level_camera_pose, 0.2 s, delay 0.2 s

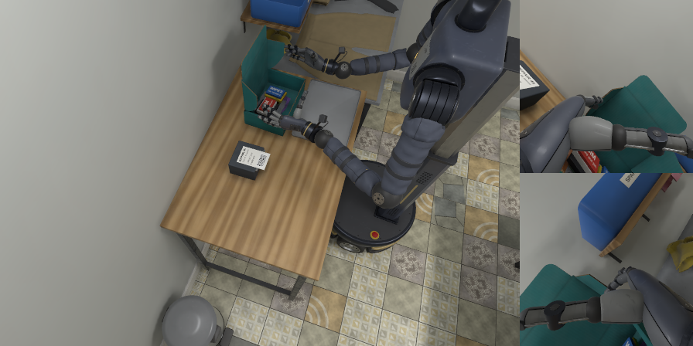R 123 1043 1082, -94 -6 -33, -33 -4 94, 96, tips 102 -19 77, 16 76 125, 4 139 114, -16 133 108, -35 118 92. L 73 1040 852, -28 -2 96, 96 7 28, 96, tips 101 19 77, 23 -121 117, 3 -122 123, -18 -145 98, -38 -123 85. Base. Camera 1217, -1 89 46, 100 1 0
R531761521406494467467496594096t500500500i500500500m500500500r500500500l500500500 L518760463472498596596507528096t500500500i500500500m500500500r500500500l500500500 B500500500

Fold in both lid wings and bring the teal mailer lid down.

R535764527410499456456500590095i500501500r500501501l500501499 L516759456471500596596501529096t500499501i500500499
